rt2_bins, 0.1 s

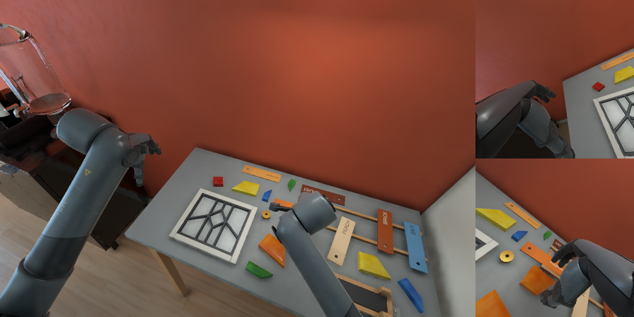R 499 -169 78, -1 0 -100, 94 -35 -1, 61, tips 17 9 123, 27 86 125, 6 87 124, -13 40 66. L 540 278 244, 0 0 -100, -100 0 0, 96, tips 17 13 122, 29 -106 123, 6 -107 125, -18 -107 121. Base. Camera 132 5 683, 71 4 -70, 5 -100 0

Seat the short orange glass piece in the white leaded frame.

0 129 130 122 127 129 127 84 128 128 128 128 128 128 128 128 128 128 128 128 128 128 128 128 128 128 0 128 128 128 128 128 128 128 128 128 128 128 128 128 128 128
